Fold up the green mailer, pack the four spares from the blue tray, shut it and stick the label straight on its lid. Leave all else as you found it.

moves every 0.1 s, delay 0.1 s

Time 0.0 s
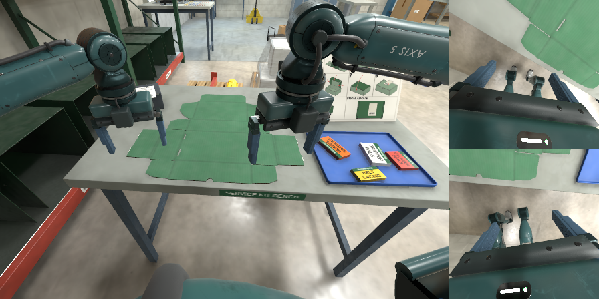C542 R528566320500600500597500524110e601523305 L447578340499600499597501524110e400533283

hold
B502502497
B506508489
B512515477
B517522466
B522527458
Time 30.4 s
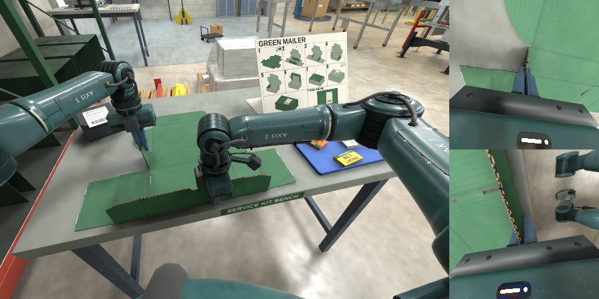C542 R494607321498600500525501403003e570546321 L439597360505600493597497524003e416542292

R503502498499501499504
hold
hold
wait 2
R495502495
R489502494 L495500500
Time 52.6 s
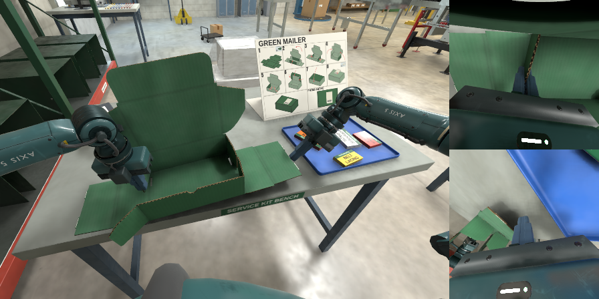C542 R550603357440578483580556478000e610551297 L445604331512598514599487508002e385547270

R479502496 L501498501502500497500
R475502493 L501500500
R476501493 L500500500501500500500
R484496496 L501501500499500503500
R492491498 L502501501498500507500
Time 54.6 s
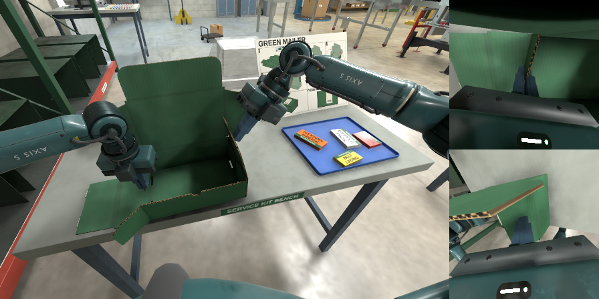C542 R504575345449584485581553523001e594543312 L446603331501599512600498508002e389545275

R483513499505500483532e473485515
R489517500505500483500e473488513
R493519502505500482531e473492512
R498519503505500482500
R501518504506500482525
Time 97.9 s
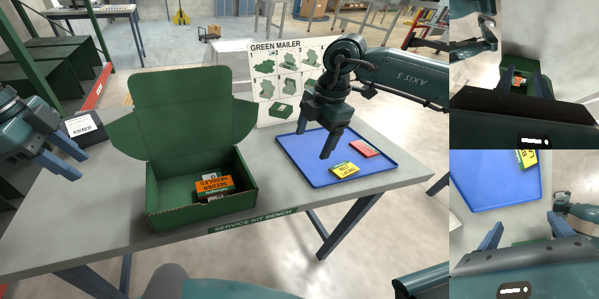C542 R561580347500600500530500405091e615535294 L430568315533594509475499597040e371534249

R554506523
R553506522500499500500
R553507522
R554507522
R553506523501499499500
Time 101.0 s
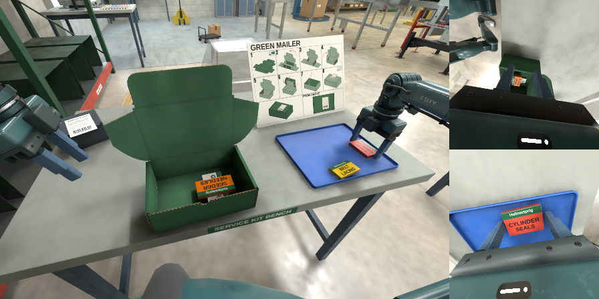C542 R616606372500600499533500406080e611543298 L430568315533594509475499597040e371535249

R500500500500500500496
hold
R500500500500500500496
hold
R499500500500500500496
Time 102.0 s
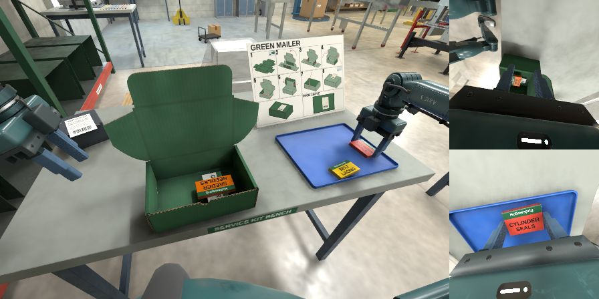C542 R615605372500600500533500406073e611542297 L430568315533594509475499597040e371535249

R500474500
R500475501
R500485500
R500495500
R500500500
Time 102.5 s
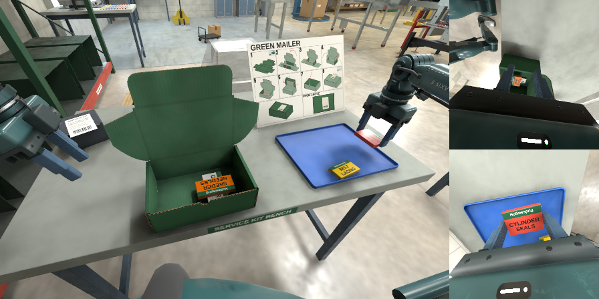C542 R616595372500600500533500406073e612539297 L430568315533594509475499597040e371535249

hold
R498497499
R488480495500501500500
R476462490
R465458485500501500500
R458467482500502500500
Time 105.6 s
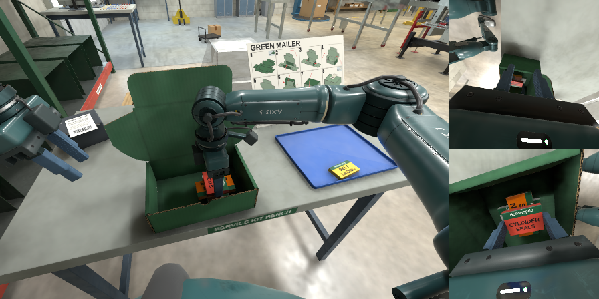C542 R493599330500600499526499403075e568541322 L430568315533594509475499597040e371535249

hold
hold
R500500500
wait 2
R500484500
R500469500
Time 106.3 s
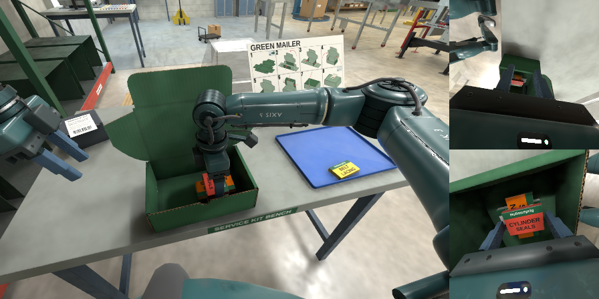C542 R493598330500600499526499404084e568540322 L430568315533594509475500597040e371535249

R499461500
R502463501500502500512
R517466504500510500500
R535470506500519500500
R550481508500523500500
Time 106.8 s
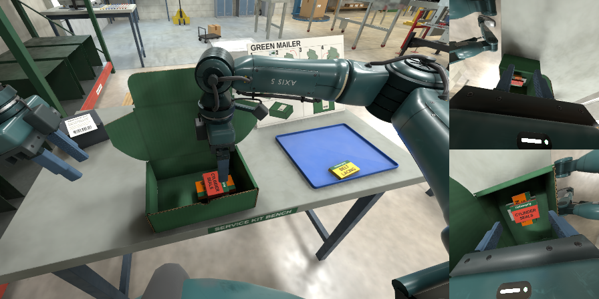C542 R501579331500600500512500401096e575531320 L430568315533594509475499597040e371535249

R558493509500523500500
R561500510499523499500e551501477
R561501511499523499500e549500473
R561503512500523499500
R561505513500523500500
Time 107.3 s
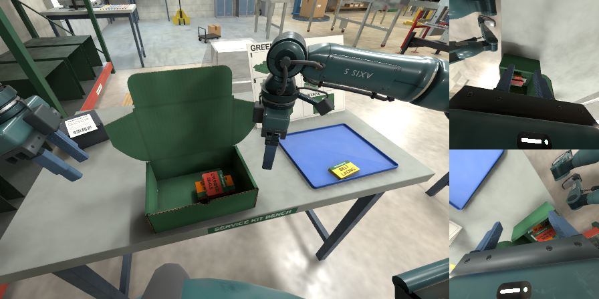C542 R533577337500600500470500405096e601532307 L430568315533594509475500597040e371535249

R561507515500523500500
R561509516500523499500
R560510517500523499500
R559511517500523499500
R559510517500524499500
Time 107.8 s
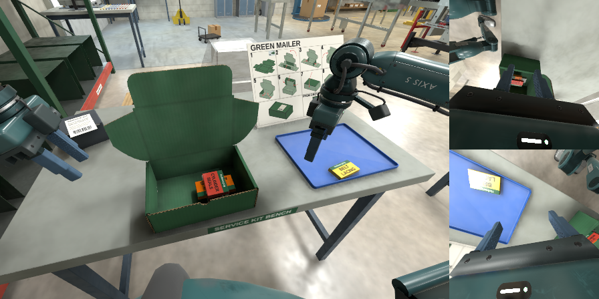C542 R565582345500600500433499426096e617535291 L430568315533594509475499597040e371535249

R557510517500524499500
R545508513501523499500
R530506508501521499500
R514502504500513499500
R504500502500505500500
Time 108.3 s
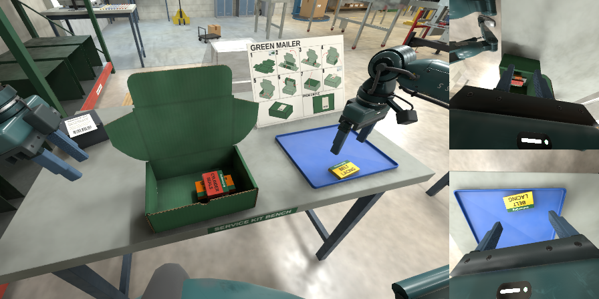C542 R585586351500600500410500456096e621537285 L430568315533594509475499597040e371535249

hold
hold
R504516495
R508533491
R508541491
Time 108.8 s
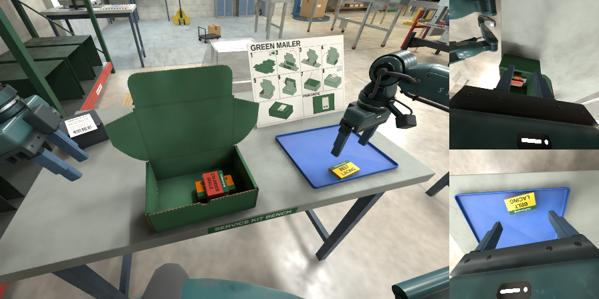C542 R587592349500600500410500457096e622538283 L430568315533594509475499597040e371535249

R505539495
R503531498e501501500
R501521499
R499509500
hold
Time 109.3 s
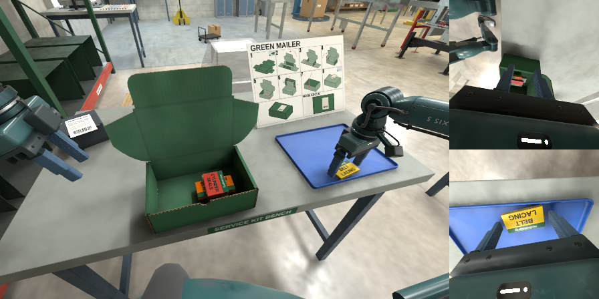C542 R588607348500600500410500457096e622540282 L430569315533594509475499597040e371535249

R500500500
R500500500500500500496
hold
R500500500500500500496
R500500500500500500496
hold
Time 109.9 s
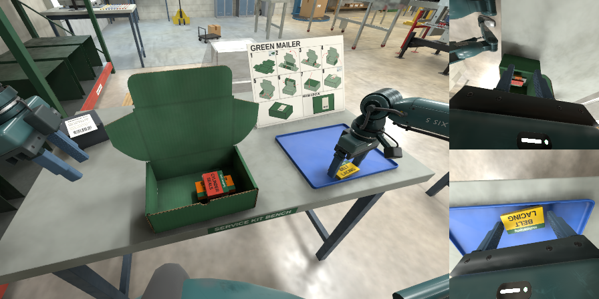C542 R588607348500600500410500457088e622540282 L430568315533594509475499597040e371535249

R500500500500500500496
hold
R500500500500500500496
hold
R500500500500500500496
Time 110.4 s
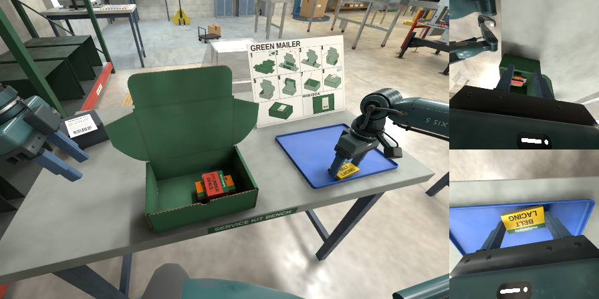C542 R588607348500600500410500457080e622540282 L430568315533594509475499597040e371535249

hold
R500500500500500500496
R500498500500500500505
R500489500
R500479500
R500474500
R500475500
R500484500
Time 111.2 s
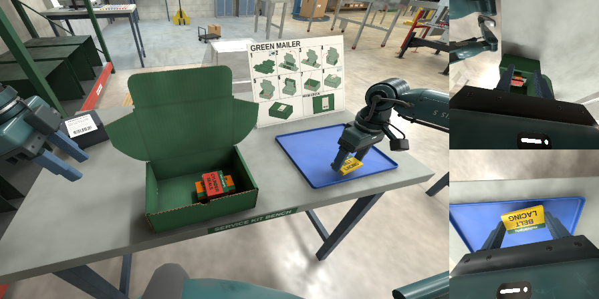C542 R588598348500600500410500457079e623538281 L430568315533594509475499597040e371535249

hold
hold
hold
R491479499500488500500
R482459496500475500500
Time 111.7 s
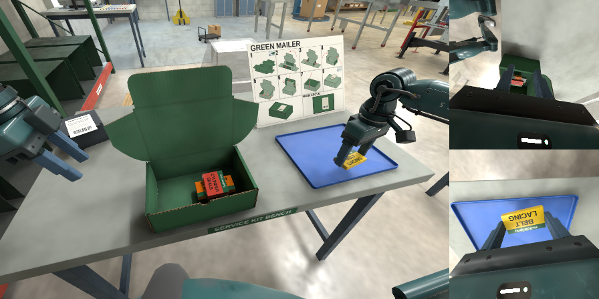C542 R587593347500600500413500451079e623538281 L430568315533594509475499597040e371535249

R470456493500470500500
R461467490499470500500
R454480488499470500500
R449490487500470501500e486494520
R447496486500470501500e484494522
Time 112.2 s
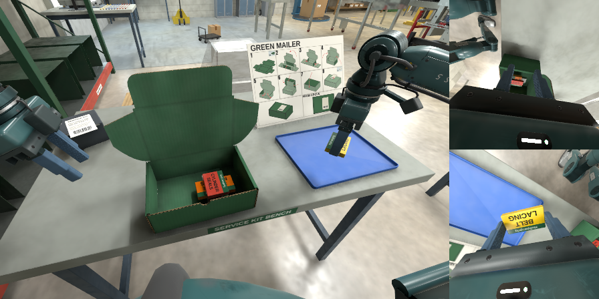C542 R566577342500600500452500412079e618535289 L430568315533594509475499597040e371535249

R446499486500470501500e481495524
R447500486499470500500e478496526
R447500487499470500500e472496529
R446499489500470501500e469497529
R445500490500472501500e467498528
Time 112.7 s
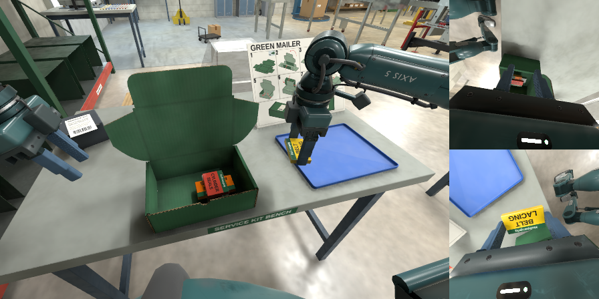C542 R537577335501600500506500400079e605532304 L430568315533594509475499597040e371535249

R446500492500480501500e460495528
R446500493500489500500
R446500494
R445502494
R447507495
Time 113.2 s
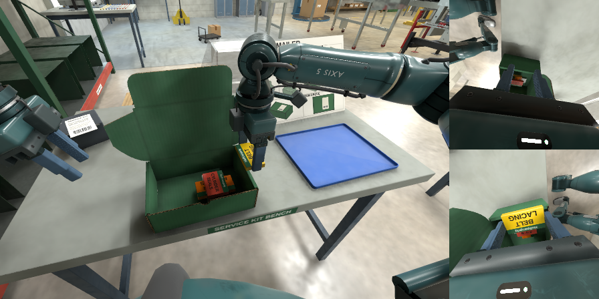C542 R508577331501600500526499403079e581530318 L430568315533594509475499597040e371535249

R452515495
R468531497
R484543498
R496538499
R500524500
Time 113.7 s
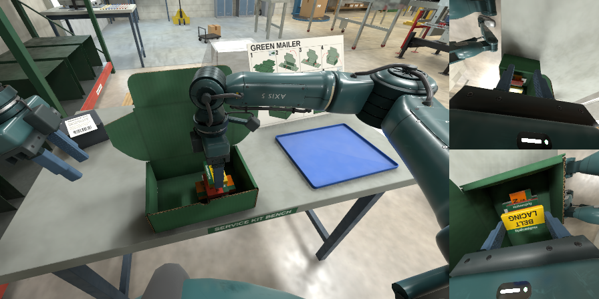C542 R493593330500600499526499403079e568538322 L430568315533594509475499597040e371535249

R501513500
R500508500500500500510
R500504500
hold
hold
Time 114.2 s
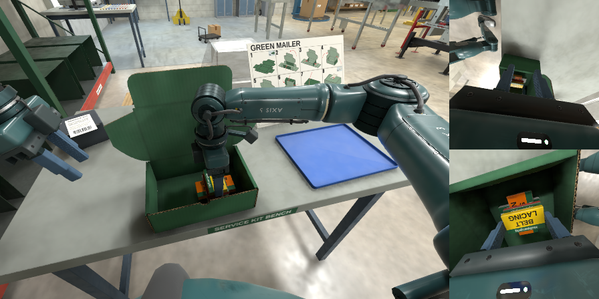C542 R493597330500600500526500403079e568540322 L430568315533594509475499597040e371535249

hold
hold
hold
hold
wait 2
R500487500 L509482503499499503500
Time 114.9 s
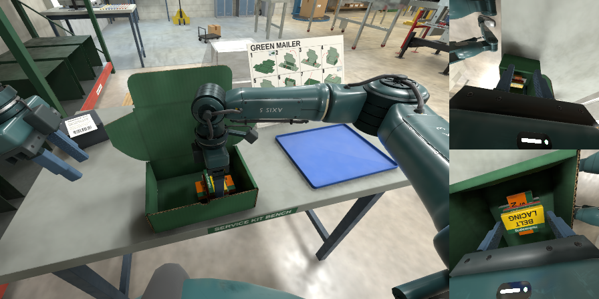C542 R493597330500600500526499403089e568540322 L430568315533594509475499597040e371535249

R500473500 L517465508498499506500
R500466501 L521460517498499507500
R502466500500500500496e502482499 L518468526497498507500
R513462497500500501500e514481496 L513482537497498506500
R527458496499500503496e530479491 L508495543498499506500
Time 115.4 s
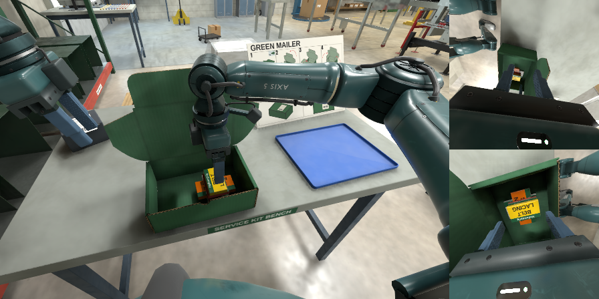C542 R496580329500600500526500403085e571531321 L439552326522597505472501596040e384524267

R536457503498500503500e537483488 L504501536498499507500
R538459511498500503496 L502502524498498507500
R538462518499500503500 L500502513
R538465522499500503496
R535466528499500502500
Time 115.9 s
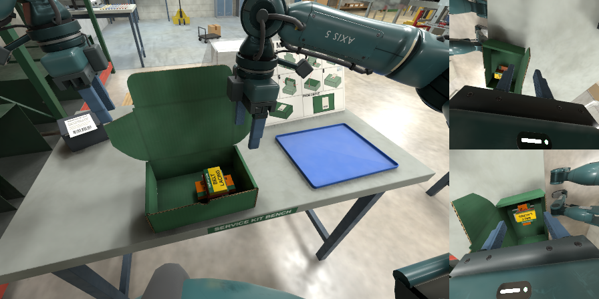C542 R515559335493600498526500403074e588524314 L440553337514599503470502595040e393521276

R529470534498500502496e508486493
R509481542499500503500e491484501
R491492546499500503496e474490510
R483500538500500502500
R485503525500500502496
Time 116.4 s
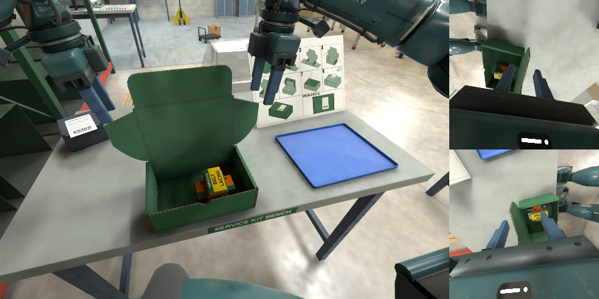C542 R519550356488599495526498404066e582519315 L440553337514599503470501595040e393522276

R491503512
R496501504501500500496
hold
R500500500500500500496
hold
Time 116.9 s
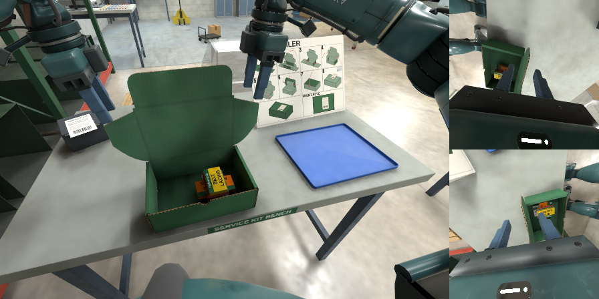C542 R516550359487599495527499404054e579520317 L440553337514599503470501595040e393522276

R500501500500500500496
hold
R500500500500500500496
hold
R500502500500500500494 L500502500
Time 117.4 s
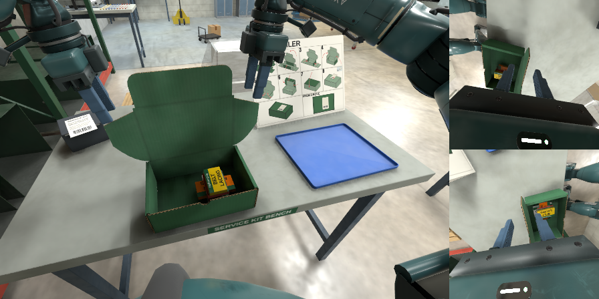C542 R517550359487599495527499404046e579520317 L440553337514599503470501595040e393522276

R498513499 L502513500
R497525498 L504525500
R497525499 L503525501500499500500
R498517499 L502517501
R499508499 L501508500
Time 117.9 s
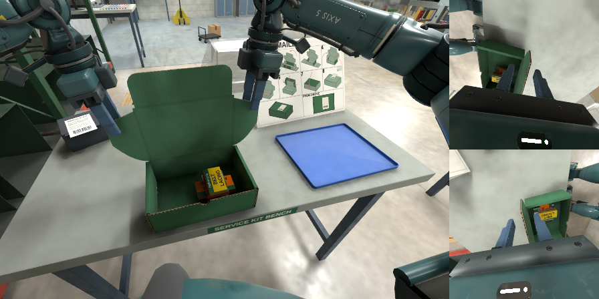C542 R515559358487599495527499404040e580524317 L441562338514599503469501595040e392526276

hold
hold
R500500500500500500460 L500499500500500500460
hold
hold
hold
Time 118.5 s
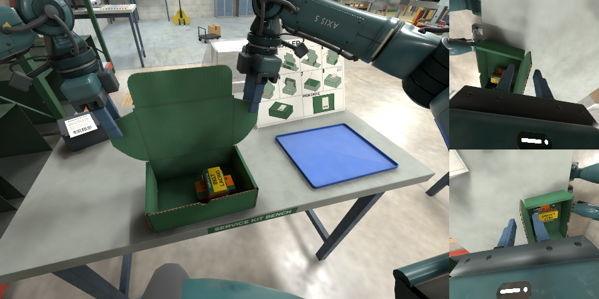C542 R515560358487599495527499404026e581524317 L441563338514599503469501595040e392526276

hold
hold
hold
hold
hold
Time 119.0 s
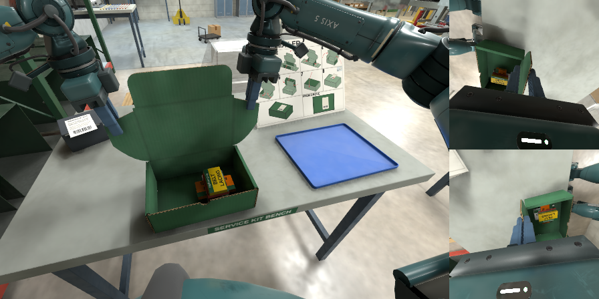C542 R515560358487599495527499404002e581524317 L441563338514599503469501595009e392526276

hold
hold
hold
R499500503501511500500 L497500513501497500500
R497500506501521501500 L493500526501495500500
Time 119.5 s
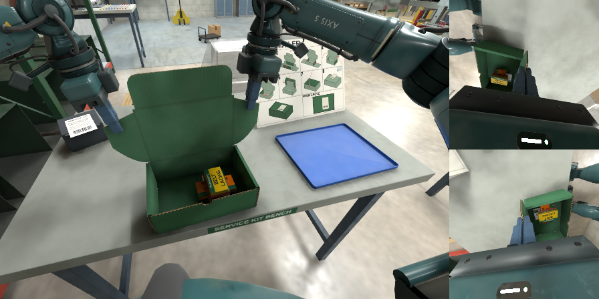C542 R515560359487599496521499402002e581524317 L441563339514599504468501595002e393526277

R496500507502525501500 L492500532502494500500
R494500507502527501500 L493501532502492500500
R492500504503532501500 L494501529503487500500
R489501501503538501500e499493499 L496501527503481500500
R486501499503541501500 L497501525504478499500
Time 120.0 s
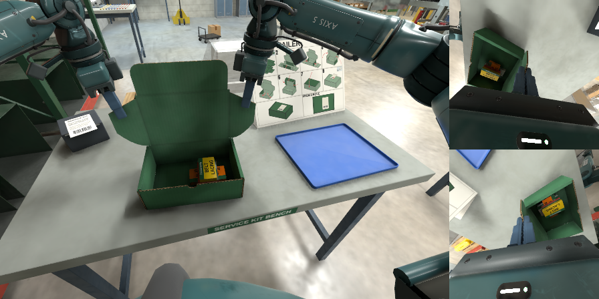C542 R512560361487599507466502406002e580523317 L437563355512599509450498586002e401525283

R485501499503541501500 L499502523504477499500
R486501495504537502500 L503502511503474498500
R488501491503533502500 L507502498503471498500
R488501490503532502500 L510502491503469497500
R488501491503532502500 L511502491503469497500
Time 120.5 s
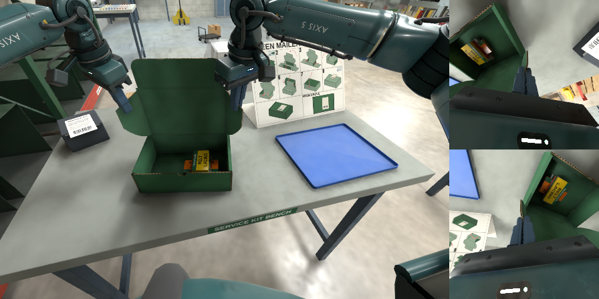C542 R506561358493598520414504449002e577520317 L439564359507598520415495552002e401525283

R488501492503531503500 L512502492503469497500
R487501493504531503500 L512502493503469496500
R487501495504531503500e484492502 L512502495503469496500
R488502495505529503500e486492501 L511503495504471496500
R492506491510518503500e496494499 L508507490510482497500
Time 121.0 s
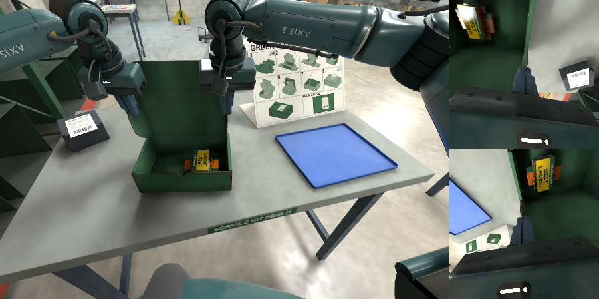C542 R500562355501596527400500504002e571517318 L444564356499596528400500498002e399524282

R496510485517506501500e505497498 L503511484516494498500
R498513481520500499500 L500514481520499499500
R499515481521499498500 L500517481520500499500
R500517483521499498500 L501518483520501499500
R500519484520499498500 L501520484519501499500e478517478
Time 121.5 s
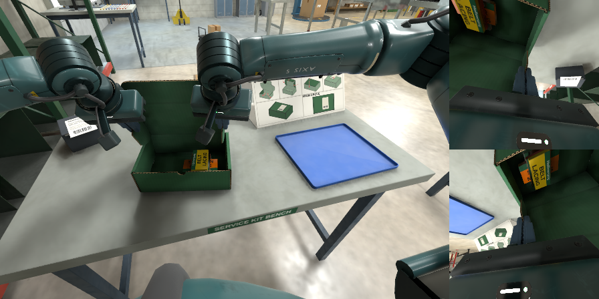C542 R499569347501580560401495509002e573516318 L444571348498580560400503493002e385530270

R500520486519499498500 L501521485518501499500e483517481
R500521488518499498500 L501521487517502499500
R500520490515499498500 L501521490514502499500
R499517493511499498500 L501518492510502498514
R499511496505499498500 L502512494504502498500
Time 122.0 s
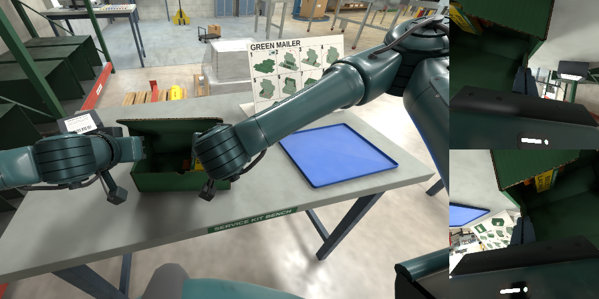C542 R499578341501556583400493506002e565521320 L445580342499556583400505496009e379541262

Re495499501 L500505498500501499500
R500503500
L500500499
L499494490498501501500
L497487482497503501524
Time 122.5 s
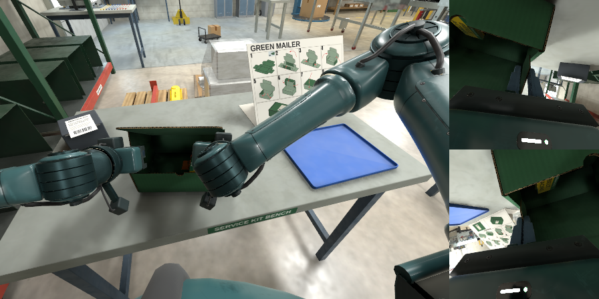C542 R499579341500555584400493505002e564521321 L445581340500556583400505497016e378542261

L492489483491504492500
L486494489484504482500
L482496493481504476500
L483495493481504474500
L484494493481504474500
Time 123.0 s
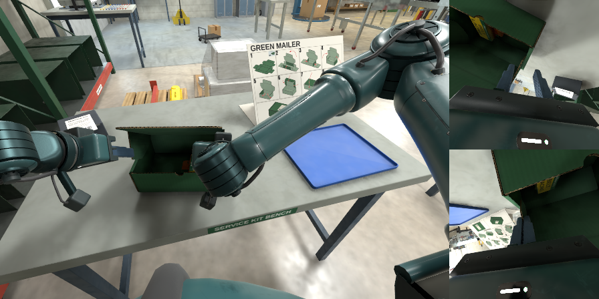C542 R499579341500555584400493505002e564521321 L438577333526571565406535499040e370537245

L484492494481504475500
L486490494481504475500
L488488494481505474500
L491485495481505474500
L495482497481505474500
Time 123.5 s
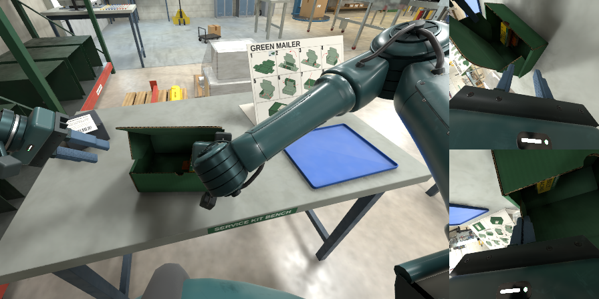C542 R499579341500555584400493505002e564521321 L430571330563568537431572486040e368539240

L498481498481505474500
L500482498481505475500
L505483499481504475500
L511485500481504475500
L515490501481504474500
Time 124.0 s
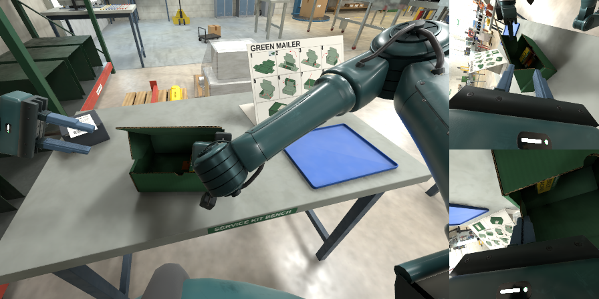C542 R499579341500555584400493505002e564521321 L431562330591539512468587462040e371544249

L517492502481504474500e510515519
L518495502481505475500
L520496502482504477500
L527498501489502485500
L534499500
